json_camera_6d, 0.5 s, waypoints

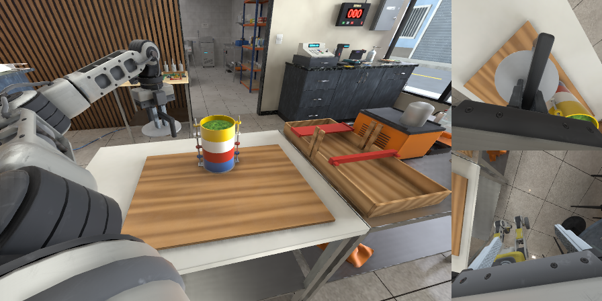R 373 112 -8, 0 82 57, 71 40 -57, 110. L -220 -92 584, 0 82 57, 70 -41 59, 15. Base. Head 44 35. Camera 473, 0 -82 -57
{"right": {"position": [0.373, 0.112, -0.008], "rotation": [0.700, -0.409, 0.586, 0.715, 0.401, -0.574], "gripper": 0.110}, "left": {"position": [-0.220, -0.092, 0.584], "rotation": [-0.718, -0.398, 0.571, 0.696, -0.408, 0.590], "gripper": 0.015}, "base": [0.000, 0.000, 0.000], "head": [0.775, 0.610]}

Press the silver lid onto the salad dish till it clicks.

{"right": {"position": [0.373, 0.112, -0.008], "rotation": [0.700, -0.409, 0.586, 0.714, 0.401, -0.573], "gripper": 0.110}, "left": {"position": [-0.130, -0.149, 0.563], "rotation": [-0.919, -0.224, 0.325, 0.395, -0.521, 0.757], "gripper": 0.000}, "base": [0.000, 0.000, -0.001], "head": [0.773, 0.610]}
